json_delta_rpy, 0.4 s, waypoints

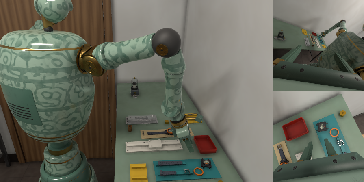R 141 -637 882, 14 -41 -90, -95 -32 0, 40. L 350 212 1220, -12 -95 -30, -92 -1 39, 110. Base. Camera -622 -736 1499, 82 38 -43, 43 -90 0

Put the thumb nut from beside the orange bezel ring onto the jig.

{"right": {"position": {"x": -51.8, "y": -84.7, "z": -0.9}, "rotation": {"roll": -6.8, "pitch": -2.5, "yaw": -2.6}}, "left": {"position": {"x": 0.2, "y": 0.0, "z": -0.2}}}
